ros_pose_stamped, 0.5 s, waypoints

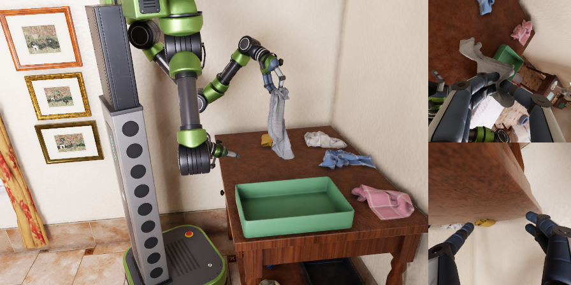R 319 -64 824, 69 46 -56, -55 83 1, 89, tips 0 -54 146, 12 52 147, -12 53 147. L 465 -246 1151, 7 -50 -87, 12 -86 50, 0, tips 0 8 142, 12 -8 144, -12 -9 144. Base. Camera -327 -1252 1542, 39 81 -43, 89 -46 -5
right_pose: {position: {x: 0.3187, y: -0.0641, z: 0.8241}, orientation: {x: -0.253, y: 0.847, z: 0.137, w: 0.447}}
right_gripper: {position: 0.0893}
right_thumb: {thumb_x: 0.0000, thumb_y: -0.0539, thumb_z: 0.1457}
right_index: {index_x: 0.0115, index_y: 0.0525, index_z: 0.1468}
right_middle: {middle_x: -0.0115, middle_y: 0.0525, middle_z: 0.1469}
left_pose: {position: {x: 0.4645, y: -0.2460, z: 1.1509}, orientation: {x: 0.964, y: 0.066, z: 0.018, w: 0.259}}
left_gripper: {position: 0.0000}
left_thumb: {thumb_x: 0.0000, thumb_y: 0.0084, thumb_z: 0.1419}
left_index: {index_x: 0.0115, index_y: -0.0083, index_z: 0.1444}
left_middle: {middle_x: -0.0115, middle_y: -0.0087, middle_z: 0.1443}
base: {forward: 0.0000, left: 0.0000, turn_left: 0.000}

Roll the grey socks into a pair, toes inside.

right_pose: {position: {x: 0.3192, y: -0.0641, z: 0.8238}, orientation: {x: -0.253, y: 0.847, z: 0.136, w: 0.447}}
right_gripper: {position: 0.0889}
right_thumb: {thumb_x: 0.0000, thumb_y: -0.0537, thumb_z: 0.1456}
right_index: {index_x: 0.0115, index_y: 0.0526, index_z: 0.1465}
right_middle: {middle_x: -0.0115, middle_y: 0.0526, middle_z: 0.1465}
left_pose: {position: {x: 0.4684, y: -0.2328, z: 1.0914}, orientation: {x: 0.964, y: 0.063, z: 0.018, w: 0.257}}
left_thumb: {thumb_x: 0.0000, thumb_y: -0.0133, thumb_z: 0.1286}
left_index: {index_x: 0.0115, index_y: 0.0097, index_z: 0.1353}
left_middle: {middle_x: -0.0115, middle_y: 0.0094, middle_z: 0.1352}
base: {forward: -0.0004, left: -0.0003, turn_left: 0.000}
